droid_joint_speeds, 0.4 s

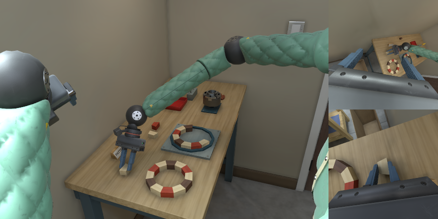R joints 77 36 -105 88 -69 43 -58, 807 -58 850, -5 57 -82, 100 8 0, 27. L joints 38 43 -11 128 -113 90 32, 711 257 1270, 57 -49 -66, -39 -87 31, 110. Torso joints 789. Base. Camera 227 547 1539, 47 -75 -47, -86 -51 -5

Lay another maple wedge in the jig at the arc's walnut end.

[0.14, 0.26, -0.10, 0.33, -0.21, -0.23, 0.53, 1.00, 0.00, 0.00, 0.00, 0.00, 0.00, 0.00, 0.00, 0.00, 0.000, 0.000, 0.000, 0.000]
